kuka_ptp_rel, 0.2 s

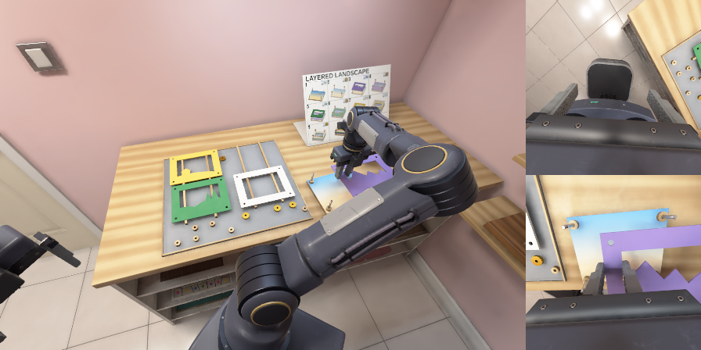R joints -32 -43 -96 82 -51 73 -20, -13 -678 104, 0 0 -100, -72 -70 0, 27. L joints -47 25 -5 86 -13 83 45, 376 -12 292, 0 0 -100, 0 -100 0, 110. Torso joints 479. Base. Head -64 48. Camera 4 -74 692, 29 -61 -74, -90 -43 0

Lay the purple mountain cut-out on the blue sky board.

R: PTP_REL {A1 -0.94, A2 1.54, A3 0.14, A4 3.07, A5 0.43, A6 -0.88, A7 3.52}
R: GRIP(0.3)
